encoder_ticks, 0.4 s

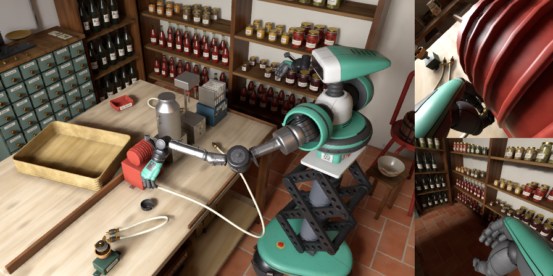R joints 31 65 -13 134 32 -89 99, 508 -294 228, 48 25 -84, 63 -77 13, 31, tips 15 24 124, 21 70 126, 4 70 125, -12 70 122, -27 73 109. L joints 55 58 -29 50 35 -80 72, 515 668 48, 7 -17 -98, -2 -99 17, 12, tips 19 -33 125, 24 -62 127, 4 -57 126, -12 -51 120, -28 -52 109. Torso joints 247. Base. Camera -453 1322 1192, 54 -57 -61, -73 -69 0
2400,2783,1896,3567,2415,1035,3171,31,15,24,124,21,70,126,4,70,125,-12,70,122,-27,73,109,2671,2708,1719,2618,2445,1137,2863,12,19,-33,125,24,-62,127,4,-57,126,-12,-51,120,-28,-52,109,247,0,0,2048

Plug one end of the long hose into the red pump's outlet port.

2408,2776,1887,3561,2411,1034,3167,31,15,23,124,21,70,126,4,70,125,-12,70,122,-27,73,109,2731,2666,1701,2542,2414,1156,2838,0,22,-81,97,19,-30,112,5,-43,119,-12,-48,119,-28,-52,109,247,0,0,2048
